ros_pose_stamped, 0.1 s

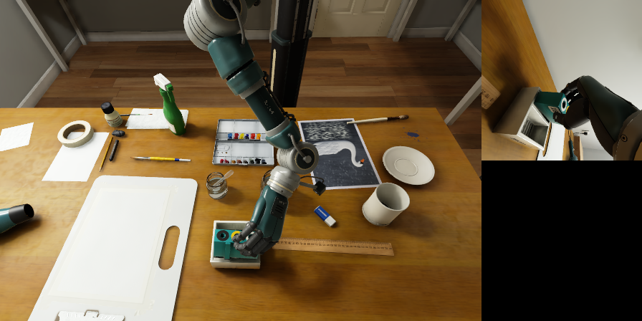R 519 -560 106, -18 -64 -75, 87 -45 19, 26, tips 14 26 124, 20 67 125, 4 66 126, -13 65 122, -28 63 109. Base. Camera 697 -656 685, -53 27 -80, 48 87 -3
pose: {position: {x: 0.5195, y: -0.5600, z: 0.1055}, orientation: {x: 0.815, y: 0.456, z: -0.250, w: 0.255}}
gripper: {position: 0.0258}
thumb: {thumb_x: 0.0144, thumb_y: 0.0258, thumb_z: 0.1243}
index: {index_x: 0.0201, index_y: 0.0667, index_z: 0.1255}
middle: {middle_x: 0.0038, middle_y: 0.0664, middle_z: 0.1255}
ring: {ring_x: -0.0126, ring_y: 0.0654, ring_z: 0.1221}
little: {little_x: -0.0280, little_y: 0.0628, little_z: 0.1091}
base: {forward: 0.0000, left: 0.0000, turn_left: 0.000}

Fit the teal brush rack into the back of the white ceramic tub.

pose: {position: {x: 0.5168, y: -0.5613, z: 0.1044}, orientation: {x: 0.822, y: 0.462, z: -0.227, w: 0.243}}
gripper: {position: 0.0108}
thumb: {thumb_x: 0.0141, thumb_y: 0.0609, thumb_z: 0.1103}
index: {index_x: 0.0199, index_y: 0.0460, index_z: 0.1185}
middle: {middle_x: 0.0040, middle_y: 0.0567, middle_z: 0.1212}
ring: {ring_x: -0.0117, ring_y: 0.0573, ring_z: 0.1194}
base: {forward: 0.0000, left: -0.0001, turn_left: 0.000}
